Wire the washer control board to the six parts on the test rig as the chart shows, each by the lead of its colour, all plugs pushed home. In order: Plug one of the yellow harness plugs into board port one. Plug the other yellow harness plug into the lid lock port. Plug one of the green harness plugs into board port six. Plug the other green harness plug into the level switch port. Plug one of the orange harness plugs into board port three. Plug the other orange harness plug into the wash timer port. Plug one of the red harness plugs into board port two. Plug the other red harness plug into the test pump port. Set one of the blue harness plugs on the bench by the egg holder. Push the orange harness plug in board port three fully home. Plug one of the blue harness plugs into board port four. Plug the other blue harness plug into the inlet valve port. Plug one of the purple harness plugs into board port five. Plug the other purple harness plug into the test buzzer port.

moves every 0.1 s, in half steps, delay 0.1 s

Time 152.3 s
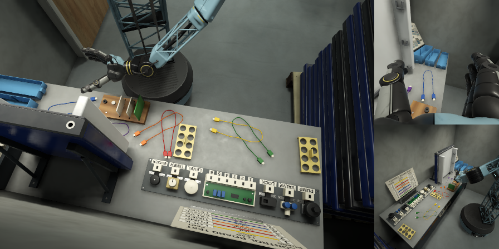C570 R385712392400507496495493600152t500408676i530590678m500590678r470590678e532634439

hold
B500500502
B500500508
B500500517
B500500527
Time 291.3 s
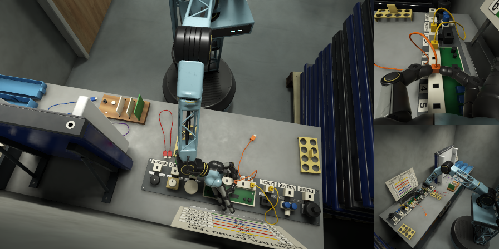C570 R551771280580555478475498403013t500479657i530626655m500515659r470623659e504646370

hold
hold
R502510498
R500498500
R502496500
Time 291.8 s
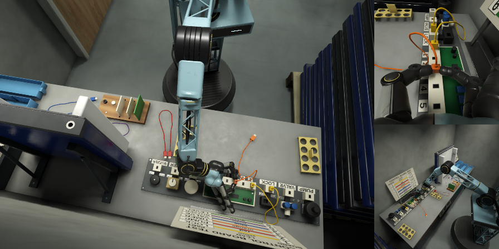C570 R551771280580555478475498403013t500479657i530626655m500515659r470623659e504646370

hold
hold
R500498498
hold
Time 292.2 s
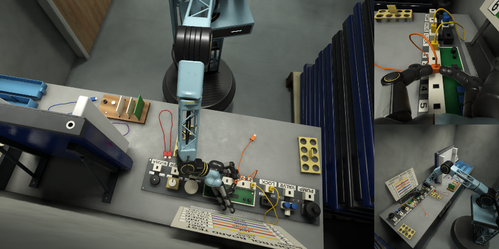C570 R552771280581555478475498403013t500479658i530626655m500515660r470623659e504645370

hold
Rt500509495m500485492r500503497
Rt500500499m500499500r500501500
Rt500499500m500500501
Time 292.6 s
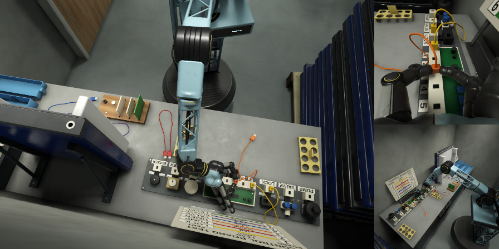C570 R552770280581555478475498403013t500479658i530626655m500515660r470623659e503645370

Rm500500499
Rt500500499m500500499r500499501
Rt500499499m500501499r500501500
Rt500496499m500505499
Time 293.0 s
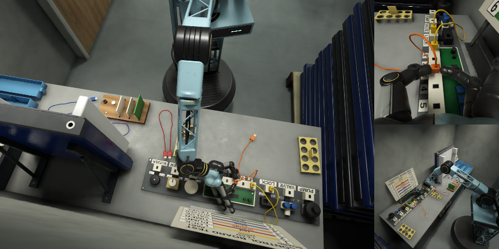C570 R551770280581554478475498403017t500477658i530626655m500517660r470623659e503645370

Rt500492499i500499501m500510499r500501499
Rt500492500m500510500r500501499
Rt500496501m500506501r500502498
Rt500500501
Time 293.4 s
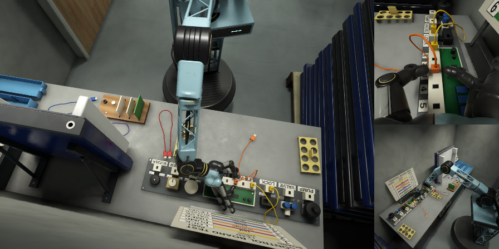C570 R551770280581554478475498403034t500470657i530625656m500527660r470622659e503645370

Rr500503497
hold
Rr500504496
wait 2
R496498502
R487492505
R473482507
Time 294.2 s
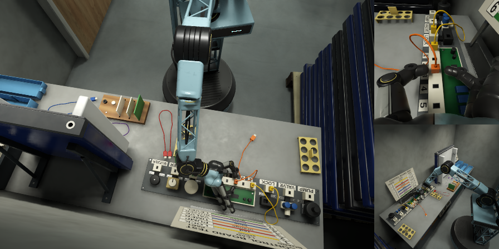C570 R551770280581554478475498403034t500470658i530625656m500528660r470622659e503645370

R463472508
R453454509
R451440511500504500500
R459436512502512502500e483434534
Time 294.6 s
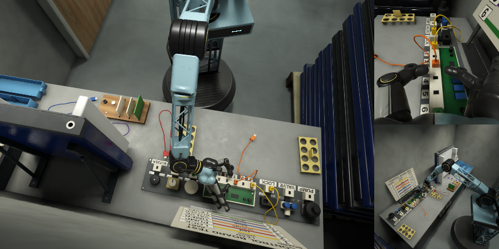C570 R543763282582554478475498403034t500470658i530625656m500528660r470622659e500641372

R473438507502522504500
R490444503503534508500
R502452502505544511500
R514462503507554515500
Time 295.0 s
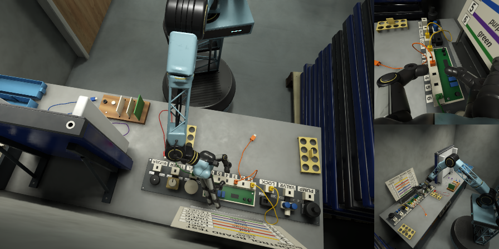C570 R538751283574557464458498409034t500470658i530625656m500528660r470622660e499626380

R516474506508560517500
R517480512510562521500
R516486520512560521500
R516490526516556522500
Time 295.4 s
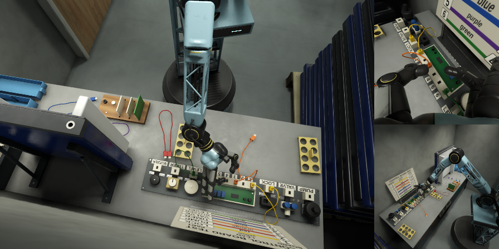C570 R540746284548566443426497433034t500470658i530625656m500528660r470622660e509610391

R515494530518554520500
R516496538522554518500
R520500546526554517500
R523506553533554515500
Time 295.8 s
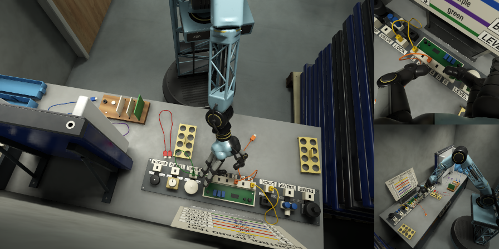C570 R542745291518578440407494465034t500470658i530625656m500528660r470622660e525600400

R527510555535554511500
R532516561539554508500e504502498
R538522566542552504500
R540526566544548498500
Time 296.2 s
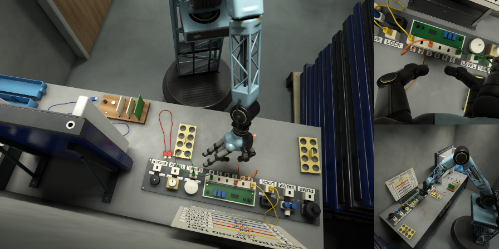C570 R547747303494591459400494500034t500470658i530625656m500528660r470622660e533597404

R545532569547546493500
R552534567549544489500
R556538566552542487500
R560542564552538483500
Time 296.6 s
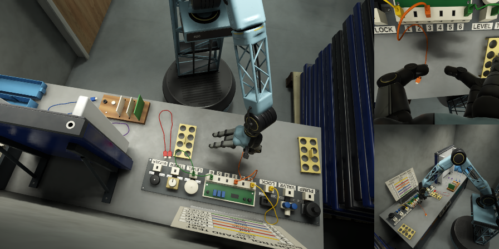C570 R556754318491599491405494530034t500470658i530625656m500528660r470622660e530602399

R560544562552536479500e462570434
R561546558553536477500e456578433
R559550554551534477500e458584434
R554554547544528478500e464586438
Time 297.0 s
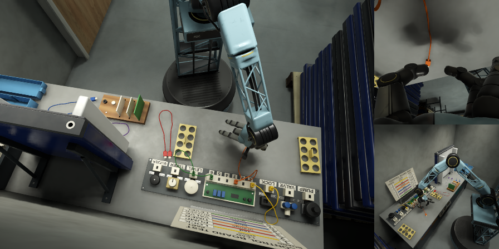C570 R569762331506597525414492551034t500470658i530625656m500528660r470622660e525614387

R546556539536522479500
R531554527526516484500
R523550516517510490500
R511538507509506493500
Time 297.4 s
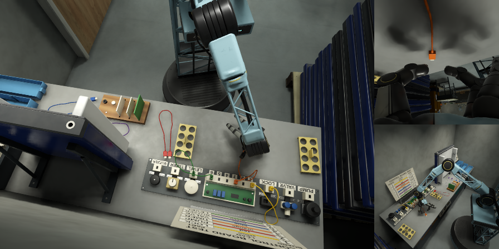C570 R577773339521587544421489560034t500470658i530625656m500528660r470622660e520629377

R504528502
R500514500
R502506500500500500500
hold
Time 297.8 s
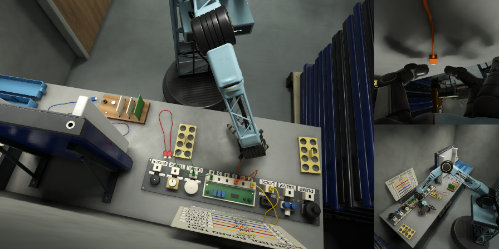C570 R578777339524586546422489562034t500470658i530625656m500528660r470622660e519635374

R500500500
hold
R500502500
R502504496
R503508494500498500500
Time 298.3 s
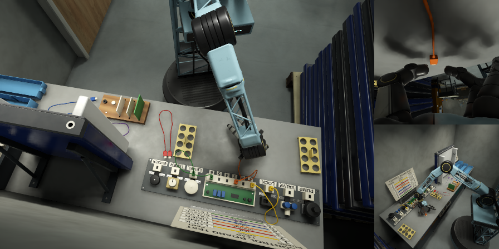C570 R579778339524586546422489561034t500470658i530625656m500528660r470622660e519635374

R505510494
R502512496
R502510498
R500512500
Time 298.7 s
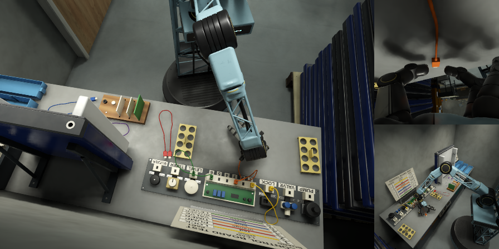C570 R579780338523586546421489561034t500470658i530625656m500528660r470622660e520637373

R500512500
R500512500
R500512500
R500512502
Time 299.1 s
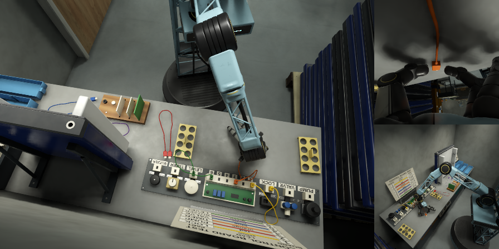C570 R579782338523586546421489561034t500470658i530625656m500528660r470622660e520639372

R500512500e492510495
R500512500
R500512500
R500500500
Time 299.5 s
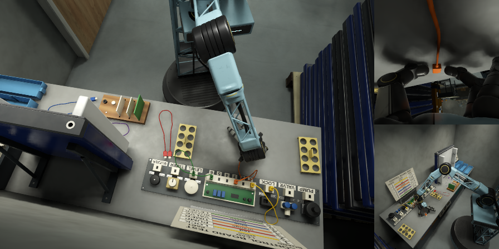C570 R579784338524586546421489561033t500471657i530625656m500528660r470622660e520641371

hold
hold
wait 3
R498500502t500501501m500498500r500503497
Rt500504500m500495499
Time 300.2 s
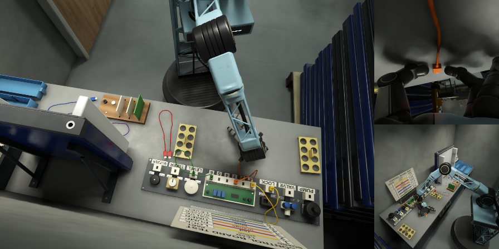C570 R579784338524586546421489561033t500471658i530625656m500528660r470622660e520640371

R498502500m500495500
R500502500t500504500m500495500
Rt500503500m500495500
Rt500503500m500495500
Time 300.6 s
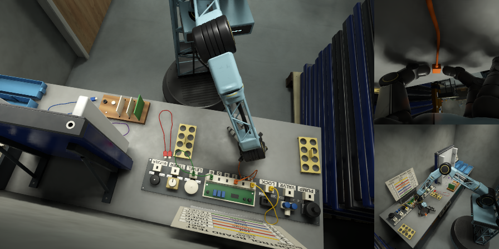C570 R579784338524586546421489561026t500474658i530625656m500523660r470621660e520641371

Rt500503500m500495500
Rt500503500m500495500
Rt500504500m500499500
Rt500502498i500498502m500494497r500503497
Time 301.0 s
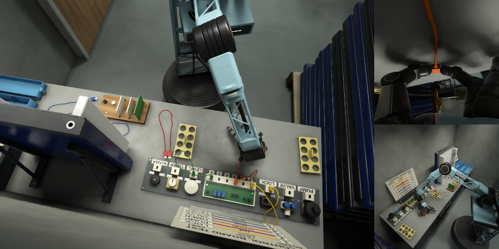C570 R579784338523586546421489561017t500477658i530625656m500517661r470621660e520640371

Rt500509495i500494505m500483490r500500499
Rt500514491i500493506m500474483r500496503
Rt500511494i500492506m500481489r500493506
Rt500509496i500492506m500485493r500492506
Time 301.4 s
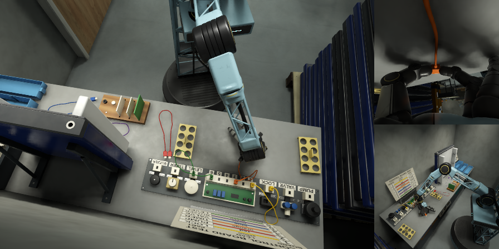C570 R579784338523586546421489561014t500478657i530619661m500515659r470615665e520641371

R500502500t500508496i500492506m500487494
Rt500510495i500492505m500484492
Rt500512494i500492505m500481489
R500504500t500514493i500492505m500478487
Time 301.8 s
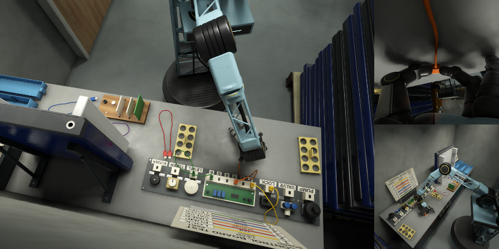C570 R579784338523586546421488561014t500478657i530615665m500516659r470609670e520641371

Rt500516491i500492505m500475485
Rt500517490i500492505m500473483r500499500
Rt500518489m500472481
Ri500492505r500499500
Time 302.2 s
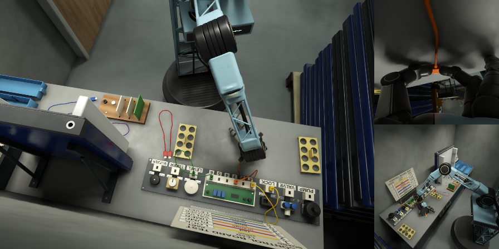C570 R579784338523586546422488561013t500479657i530613665m500515659r470607671e520641371

Rm500472482r500495503
Ri500492505r500493504
hold
hold
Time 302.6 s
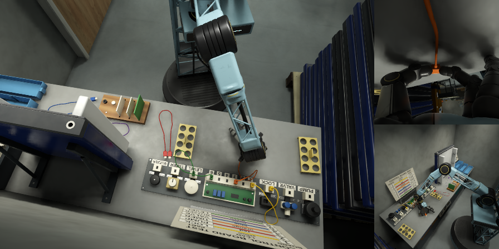C570 R579784338522586546422488561013t500479657i530613666m500515659r470603673e521641371

Ri500513489r500515490
Ri500515487r500517489
Ri500514489r500517488
Ri500507494r500514488
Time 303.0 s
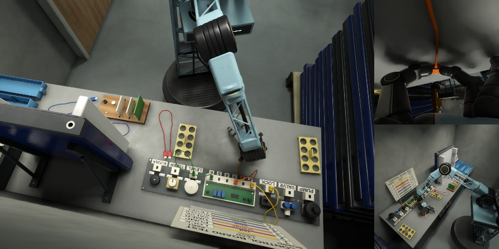C570 R579784338523586546421488561013t500479657i530624656m500516659r470615665e520641371

hold
Ri500499501
Ri500498502
hold
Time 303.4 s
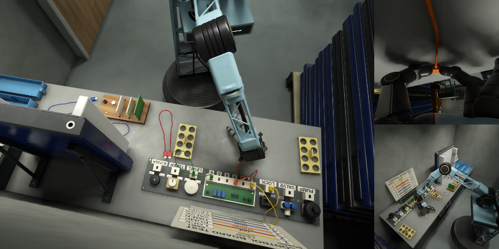C570 R579784338523586546421489561013t500479657i530627654m500516659r470626655e520641371

hold
R500496500
R500486500
R497472494496502498500
R491458487491506493500
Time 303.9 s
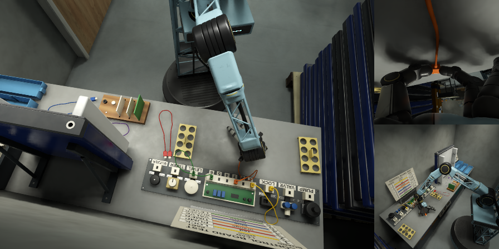C570 R579783338523586546421489561013t500479657i530626655m500515659r470626655e520640372

R482446474481512486500
R477440466474518483500
R466438452464522480500e409430545
R458442442456528480500
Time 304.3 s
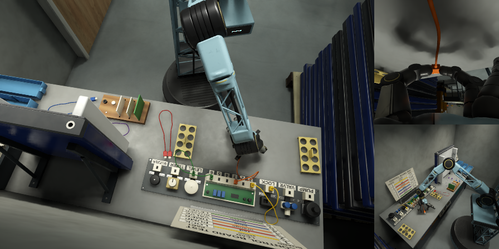C570 R576772332535589530427505568013t500479657i530626655m500515659r470626655e511629377

R446448434449532483500
R440450432445534489500
R436454433444536497500
R428458433447538505500
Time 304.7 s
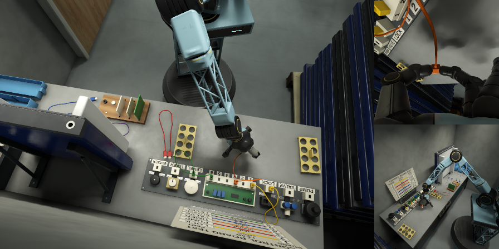C570 R566762318545589490444537574013t500479657i530626655m500515659r470626655e494617387

R422464434450540513500
R420468438454540520500
R417474446459538526500
R420478454467538529500e601462518
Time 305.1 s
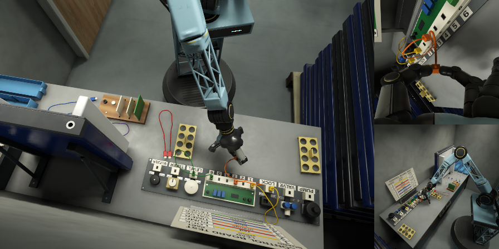C570 R550755305530582452459557571013t500479657i530626655m500515659r470626655e492607396

R426482461473536531500e605474510
R425488468481536532500e604486504
R429490471485534533500e597496497
R430492473489536533500e585506492
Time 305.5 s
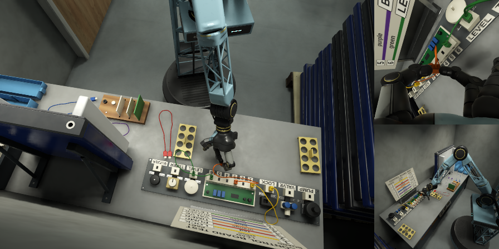C570 R535751298505577436463561570013t500479657i530626655m500515659r470626655e509601399

R430496479492536535500e578514486
R431498483494536536500
R433500485499536534500
R431502487505536535500e547538470
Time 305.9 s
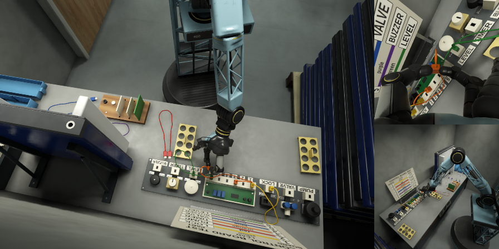C570 R520750293474570434467558575013t500479657i530626655m500515659r470626655e522603397

R429504489509538535500e518546462
R420508494515544536500e505560450
R420512496521548536500e510572443
R422516500529550535500
